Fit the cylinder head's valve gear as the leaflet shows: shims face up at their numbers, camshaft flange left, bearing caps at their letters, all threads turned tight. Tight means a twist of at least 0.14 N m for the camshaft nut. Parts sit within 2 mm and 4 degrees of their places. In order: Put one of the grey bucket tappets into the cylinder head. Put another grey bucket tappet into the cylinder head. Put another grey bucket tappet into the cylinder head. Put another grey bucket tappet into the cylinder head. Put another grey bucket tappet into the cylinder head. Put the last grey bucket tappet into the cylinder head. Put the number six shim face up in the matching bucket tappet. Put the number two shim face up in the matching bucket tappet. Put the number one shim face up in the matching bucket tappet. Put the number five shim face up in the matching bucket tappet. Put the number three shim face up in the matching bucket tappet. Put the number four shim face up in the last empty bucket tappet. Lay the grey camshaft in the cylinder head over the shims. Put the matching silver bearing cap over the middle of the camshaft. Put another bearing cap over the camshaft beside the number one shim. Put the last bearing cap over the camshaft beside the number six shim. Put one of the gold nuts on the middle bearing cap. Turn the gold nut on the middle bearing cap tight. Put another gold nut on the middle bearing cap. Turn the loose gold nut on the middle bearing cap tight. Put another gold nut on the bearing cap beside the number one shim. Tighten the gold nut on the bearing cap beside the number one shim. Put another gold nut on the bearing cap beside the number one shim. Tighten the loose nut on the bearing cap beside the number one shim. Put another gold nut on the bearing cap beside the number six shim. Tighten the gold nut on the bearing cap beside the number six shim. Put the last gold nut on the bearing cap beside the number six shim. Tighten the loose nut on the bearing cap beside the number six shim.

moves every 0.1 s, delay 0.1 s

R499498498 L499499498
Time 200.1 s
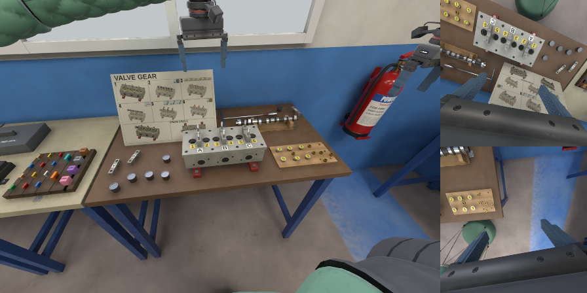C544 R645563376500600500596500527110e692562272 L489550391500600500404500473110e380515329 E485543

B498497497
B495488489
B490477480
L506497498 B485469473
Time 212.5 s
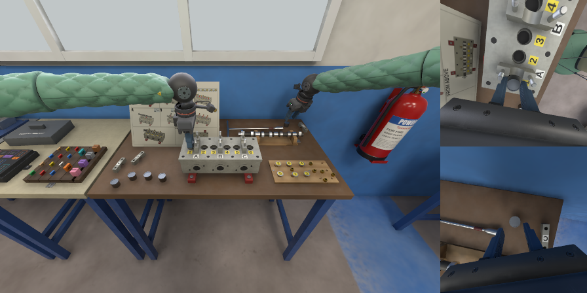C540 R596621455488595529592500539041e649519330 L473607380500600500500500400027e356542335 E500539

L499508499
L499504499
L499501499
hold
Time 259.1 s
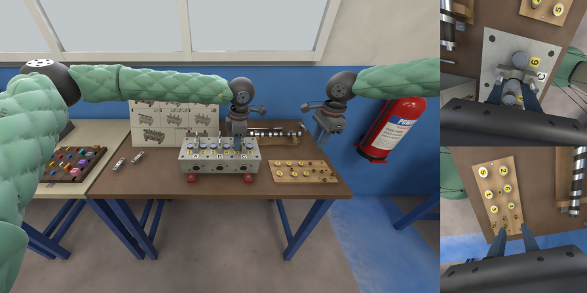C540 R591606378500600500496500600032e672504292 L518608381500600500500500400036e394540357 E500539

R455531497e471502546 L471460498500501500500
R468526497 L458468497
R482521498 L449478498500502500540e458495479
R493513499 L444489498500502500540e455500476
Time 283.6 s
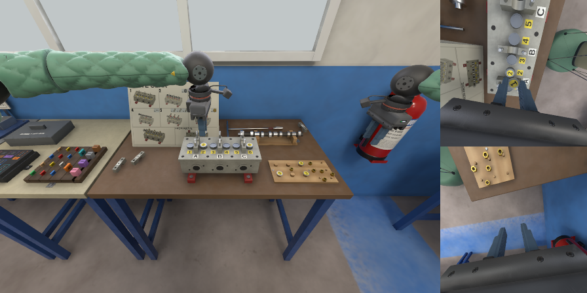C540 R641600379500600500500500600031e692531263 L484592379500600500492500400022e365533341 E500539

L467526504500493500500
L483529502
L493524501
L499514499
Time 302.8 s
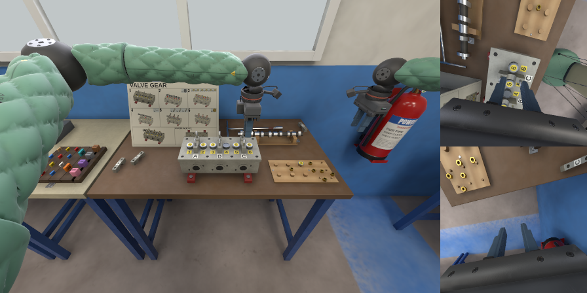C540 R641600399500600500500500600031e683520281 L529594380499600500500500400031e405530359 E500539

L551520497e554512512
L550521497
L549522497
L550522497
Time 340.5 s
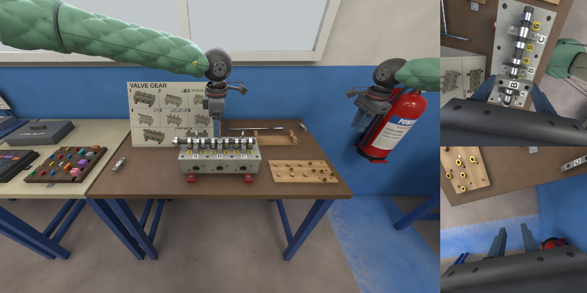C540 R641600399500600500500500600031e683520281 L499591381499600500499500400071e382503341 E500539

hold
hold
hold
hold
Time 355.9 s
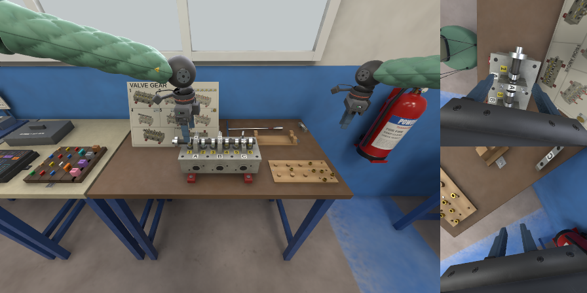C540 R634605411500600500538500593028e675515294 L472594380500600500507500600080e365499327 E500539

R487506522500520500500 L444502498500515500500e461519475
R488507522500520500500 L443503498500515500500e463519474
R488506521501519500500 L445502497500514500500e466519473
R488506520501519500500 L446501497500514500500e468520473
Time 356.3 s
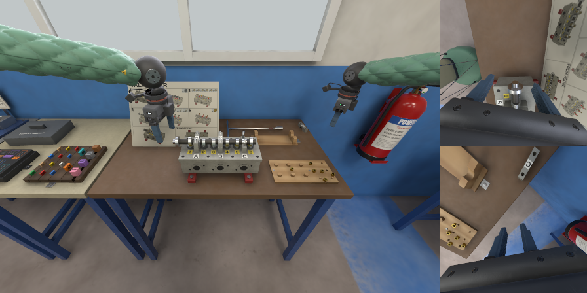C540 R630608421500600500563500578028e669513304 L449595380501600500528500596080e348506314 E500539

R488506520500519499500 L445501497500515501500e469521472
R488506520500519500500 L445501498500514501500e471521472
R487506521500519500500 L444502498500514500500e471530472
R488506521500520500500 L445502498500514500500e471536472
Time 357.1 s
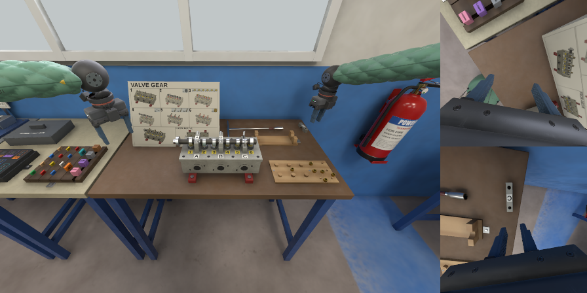C540 R621615439500600500595500532028e654512323 L407598378500600500563500578080e322526286 E500539

R493517515501514500500 L495508499
R496518509501509500500
R499511503
hold
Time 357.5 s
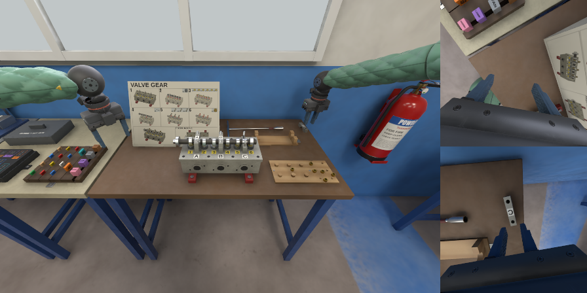C540 R618623444500600500599500515028e647515330 L404601378500600500564499577080e320529283 E500539

R500499498 L501498499
R500499499500500500500
hold
hold
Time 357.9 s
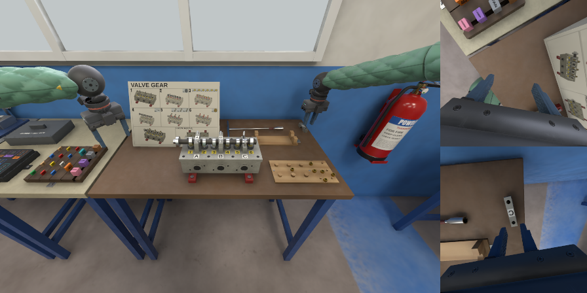C540 R617623445500600500599500515028e647516331 L404600378500600501564499577080e320529284 E500539

hold
hold
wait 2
L501498499
R501499499 L502498499
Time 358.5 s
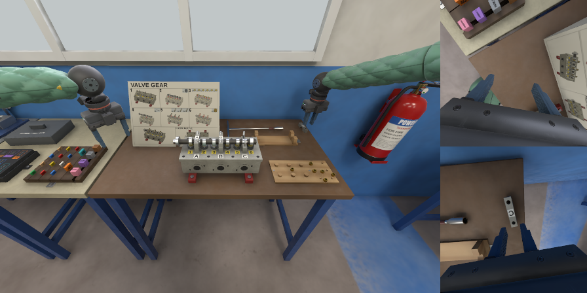C540 R617623445500600500599500515028e646516331 L405600378500600501564499577080e320529284 E500539

hold
hold
hold
R501509498
R501519498
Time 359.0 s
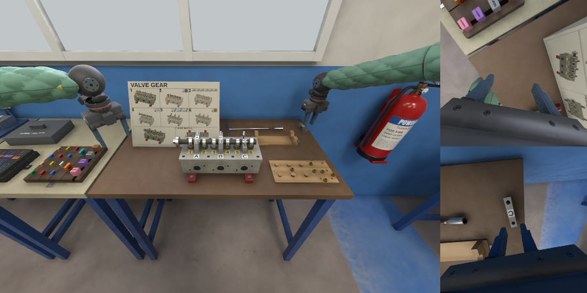C540 R617623445500600500599500515028e646516331 L405600378500600500564499577080e320529284 E500539

R501524498
R501521499e489513514
R501513499e488508513
Re490505510
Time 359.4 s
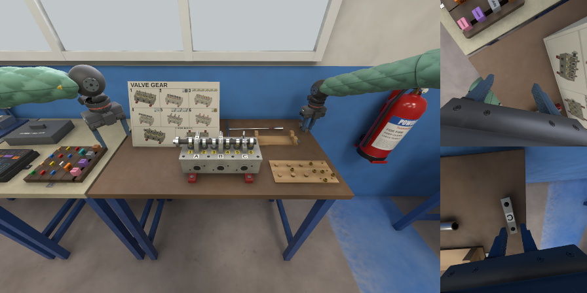C540 R618632444500600500599500515028e645520333 L405600378500600500564500577080e320529284 E500539

hold
hold
R501499499
R501500499500500500472
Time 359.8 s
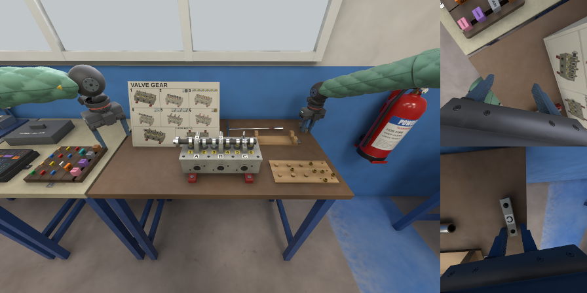C540 R618633444500600500599500515028e644519334 L405600378500600501564499577080e321529284 E500539

hold
hold
hold
hold
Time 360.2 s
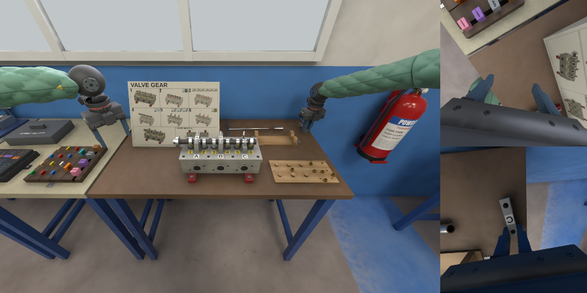C540 R618634444500600500599500515015e644519334 L405600378500600500564499577080e320529284 E500539

hold
R499492498
R496487497
R487487492
R480495486
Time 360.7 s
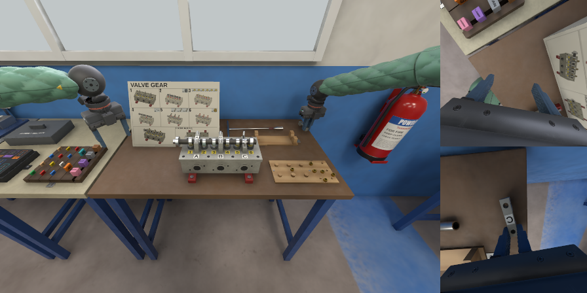C540 R616631444500600500599500515015e644518333 L405600378500600500564499577080e320529284 E500539

R481501487
R487506491
R493507495
R498505498
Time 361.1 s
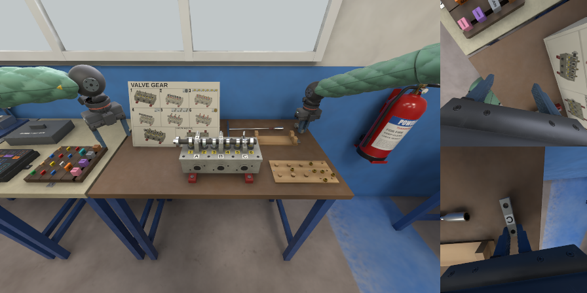C540 R609632440500600500599500515015e644515333 L405600378500600500564499577080e321529284 E500539

R500502499
R501501499
hold
R501499499
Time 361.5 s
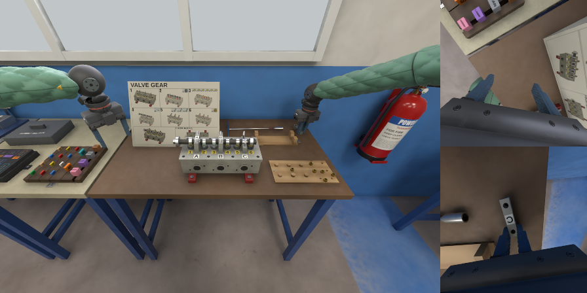C540 R609634439500600500599500515015e644516333 L405600378500600500564499577080e320529284 E500539

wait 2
R500499499500500500513 L512497502500499500500
R500497499 L524496506500498499500
R501490499 L539495512500496498500e522484536
R502481496 L548494516500494497500e528482543
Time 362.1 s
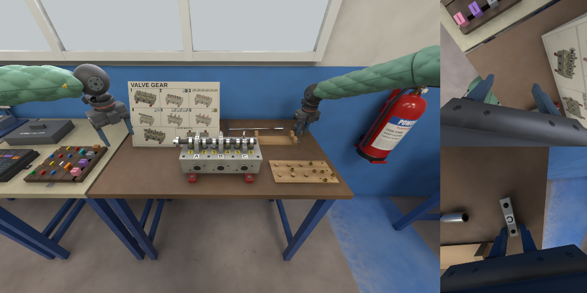C540 R609633440500600500599500515028e644516334 L410600380501600500563499578080e323528288 E500539

R502473484 L556493517500493496500e532481546
R502471471 L556494516501493496500e533486545
R503472460 L555494516501494496500e534489544
R503475454 L555493517500494496500e537489544
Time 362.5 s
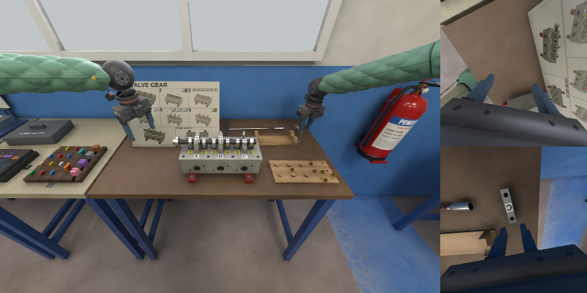C540 R609625433500600500599500515028e647509327 L430598386506600501556496583080e334520303 E500539

R503478450 L556493517500493495500e539491543
R503479451 L556495518500493495500e539494541
R503479451 L555495517500493496500
R502478451 L555494518500493496500
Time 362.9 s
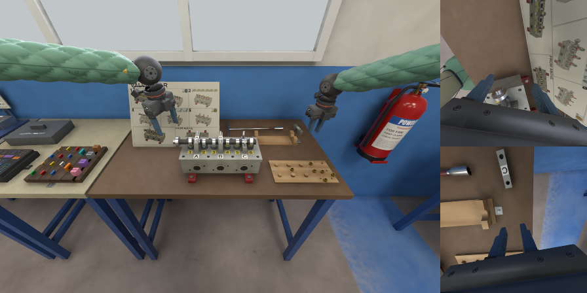C540 R610616415500600501599500515028e657501312 L453597394511599501547494588080e347515319 E500539

R502478451 L553496517500494496500
R502477450 L555498518500494495500e544500535
R502477451e516494466 L555501517500493495500
R502479454e514495468 L554503517500493495500
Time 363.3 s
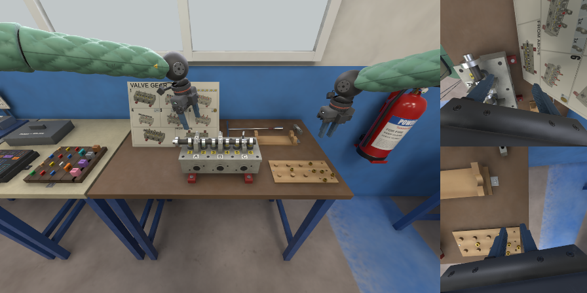C540 R611607394500600501599500515028e667496294 L476595402516599502538492592080e364513333 E500539

R501483463 L554506518500493496500
R501488474 L553508518500493496500
R500493487 L552510517500494496500
L552511517499494495500
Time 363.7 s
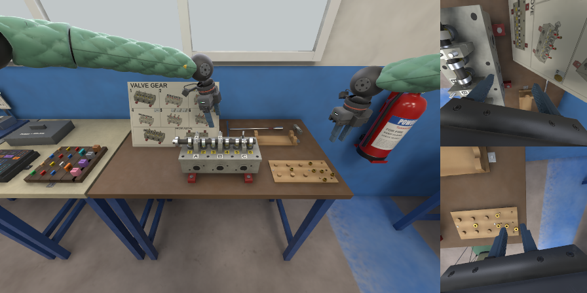C540 R612601380500600501599500515028e673495280 L499598411522598503528491596080e381514345 E500539

R499498498 L552511517499494495500
L553510517500493495500
L553509516500493496500
L554508517499494496500
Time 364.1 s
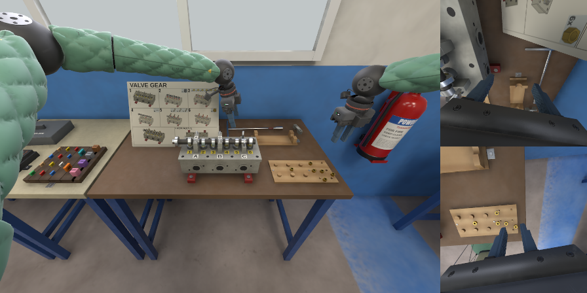C540 R612600378500600500599500515028e673495279 L521603418527596504519491598080e399519354 E500539

L552509517499494496500
L553510518499493495500e555520516
L552510517499493495500e554520513
L552509517499494496500e554525511
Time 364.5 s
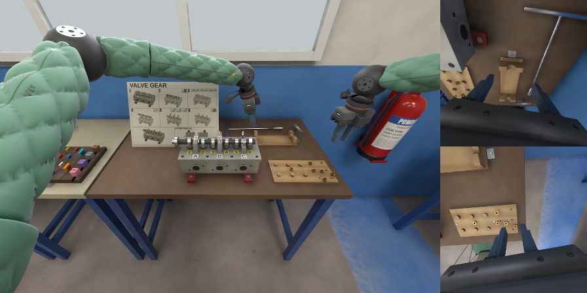C540 R612600378500600500599500515028e673494279 L544608425532595504509493599080e419525361 E500539

L552509517499494496500
L552509517499494495500
L552509517499494495500
L552509517499494496500
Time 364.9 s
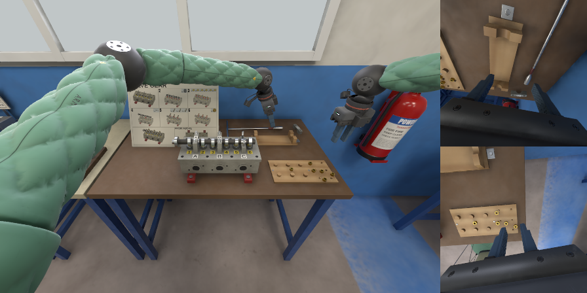C540 R612600378500600500599500515028e672494279 L566612433537593505500495600080e439533365 E500539

L552509517499494496500
L551509517499494496500
L549509516499494496500
L545509514499494496500
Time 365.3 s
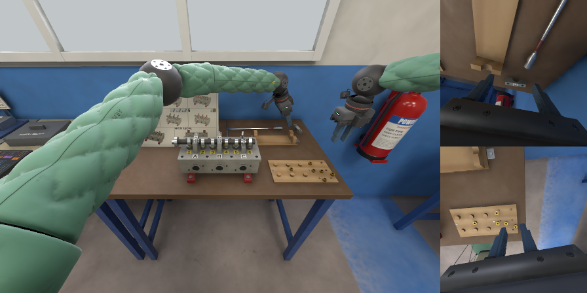C540 R611600378500600500599500515028e672494279 L588617441542591505492498600080e463543364 E500539

L531510510500495497500
L515512506
L503508503501499499500
L499502500
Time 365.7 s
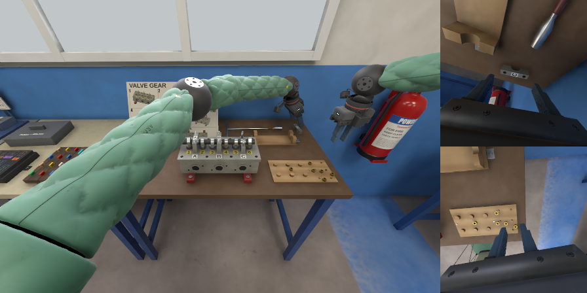C540 R611600378500600500599500515028e671494279 L602622445545589506485500599080e480553361 E500539

hold
hold
hold
hold
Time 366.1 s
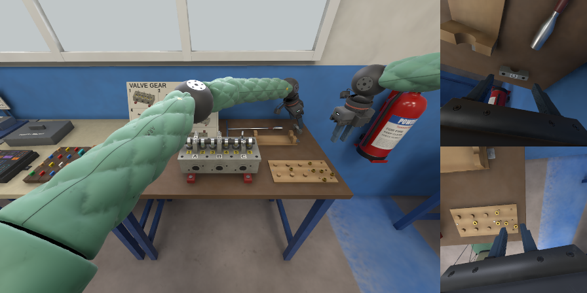C540 R611600378500600500599500515028e672494279 L603623446545589507485500599080e481553361 E500539

hold
hold
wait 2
R497498499
hold
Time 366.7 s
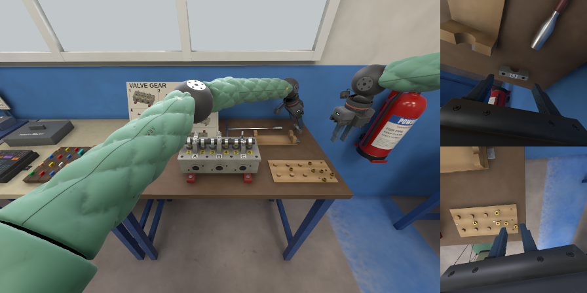C540 R611600378500600500599500515028e672494279 L603623446545589507485500599080e481553361 E500539

hold
hold
L503507499
L508517499
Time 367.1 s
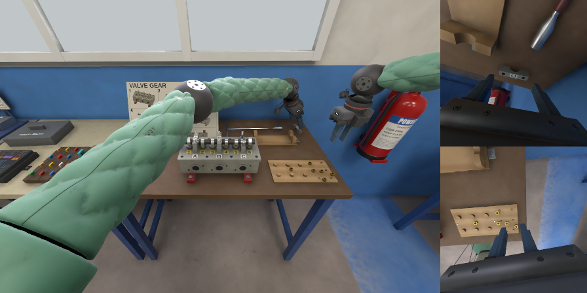C540 R611600378500600500599500515028e672494279 L603623446545589507485500599080e481553361 E500539

L511522498
L508518499500499500500
L505510499
L500503499
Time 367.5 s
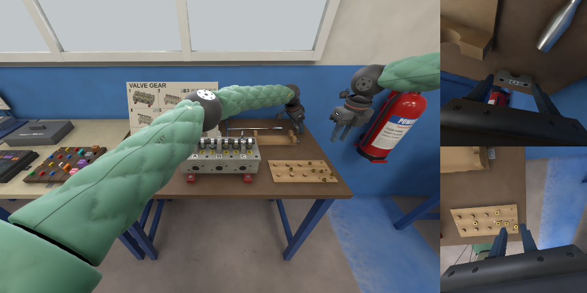C540 R611600378500600500599500515028e671494279 L607631446545589507485500599080e488560358 E500539

hold
L498497498501500500460
L499498498500500500460
L499498498500500500460
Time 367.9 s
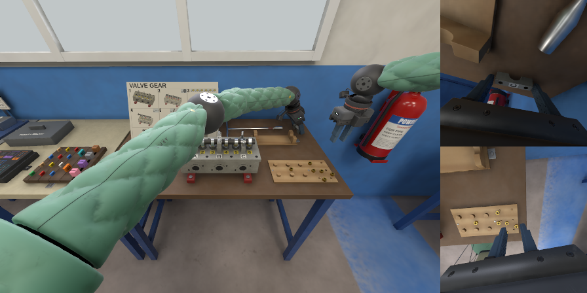C540 R610600378500600500599500515028e671494279 L607633446545589507485500599080e489561358 E500539

L499498497500500500460
L498498498500500500490
L498498498500500500490
L498498498501500499490
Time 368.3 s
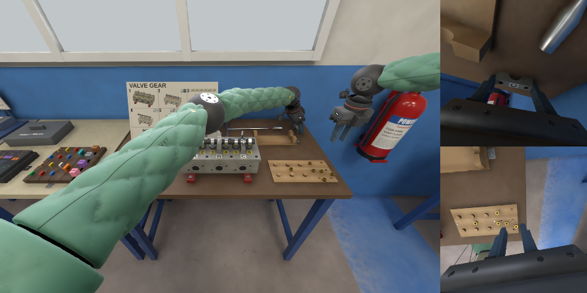C540 R610600378500600500599500515028e671494279 L607633446545589507485500599071e489561358 E500539

hold
L499498498500500500500
L499498498
hold
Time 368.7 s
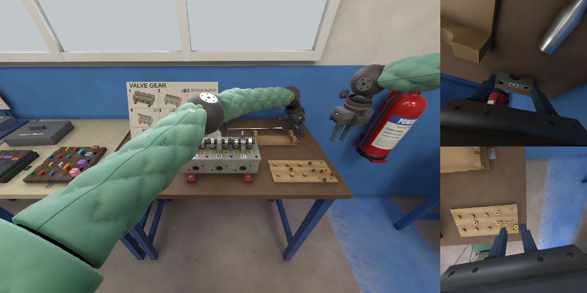C540 R611600378500600500599500515028e672494279 L608633446546589507485500599071e489561358 E500539

hold
hold
L496488497501502501500
L494478494503505502500
L488471491505510504500
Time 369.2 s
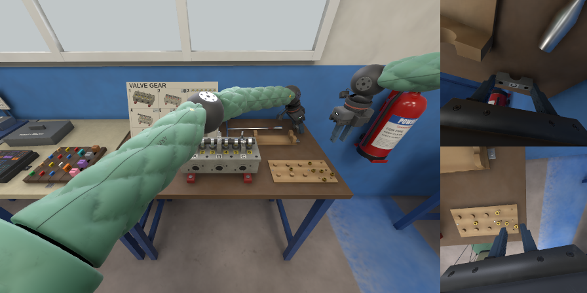C540 R610600378500600500599500515028e671494279 L607631446545589507486499599071e488560358 E500539

L483473487507514505500
L482475486507517506500
L482479486507517507500
L482482485506518507500
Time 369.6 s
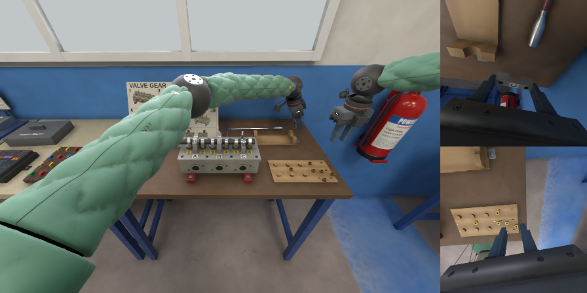C540 R611600378500600500599500515028e672494279 L601621441539592507507489599071e479550361 E500539

L481484486506518507500
L481487485506518507500
L482488486506518507500
L482490485505518507500
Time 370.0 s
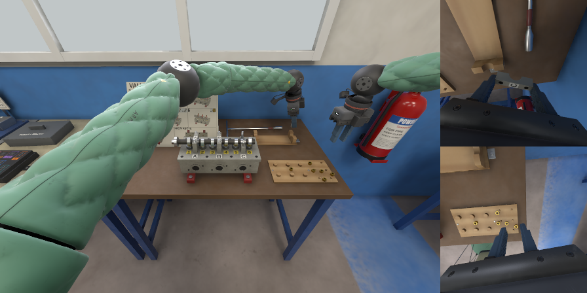C540 R611600378500600500599500515028e672494279 L594615436532595506534482593071e472542362 E500539

L481491486505518507500
L481492485504519507500
L482492486504519507500
L482491486504518506500
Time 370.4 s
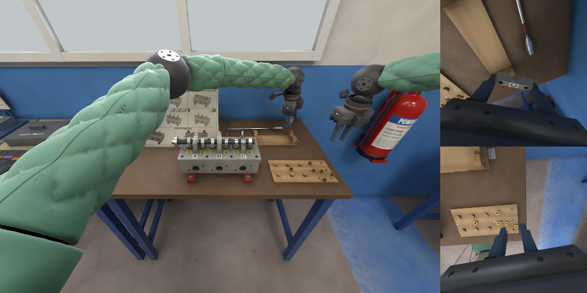C540 R611600378500600500599500515028e672494279 L587612430524597505559481579071e466536363 E500539

L482492486503518506500
L481493486503518507500
L481492486503519507500
L482492485502519506500
